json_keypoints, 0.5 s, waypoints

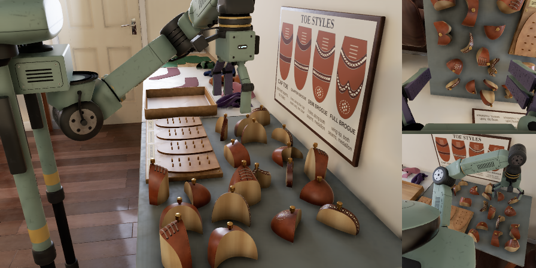R 558 -274 1096, 0 0 -100, 1 100 0, 120. Base. Camera 309 -907 1312, 25 89 -39, 96 -28 -1
{"arm": {"points": [558.2, -274.5, 1216.3, 558.0, -344.4, 1096.3, 558.8, -204.5, 1096.4]}, "base": [0.0, 0.0, 0.000]}

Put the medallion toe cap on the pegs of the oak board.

{"arm": {"points": [619.9, -313.2, 1126.3, 603.7, -352.5, 1006.3, 636.5, -273.7, 1006.4]}, "base": [0.5, -0.3, 0.001]}
